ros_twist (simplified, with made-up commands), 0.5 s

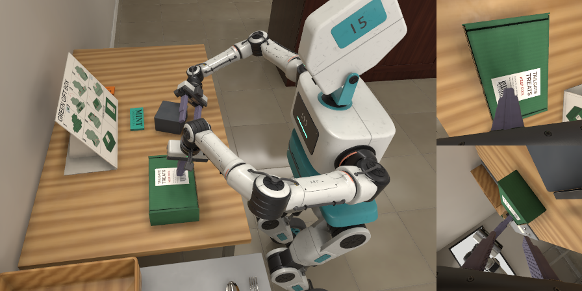R 492 -207 145, 18 97 -18, -69 -1 -73, 60. L 540 -15 100, 21 -24 -95, 98 0 21, 0. Base. Camera 552 771 1018, -12 -69 -71, -99 14 4

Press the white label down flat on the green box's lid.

right_twist: {linear: {x: 0.000, y: 0.000, z: 0.000}, angular: {x: 0.00, y: 0.00, z: 0.00}}
right_gripper: {position: 0.060}
left_twist: {linear: {x: -0.008, y: 0.002, z: -0.005}, angular: {x: 0.00, y: 0.00, z: 0.00}}
left_gripper: {position: 0.000}
cmd_vel: {linear: {x: 0.000, y: 0.000}, angular: {z: 0.000}}
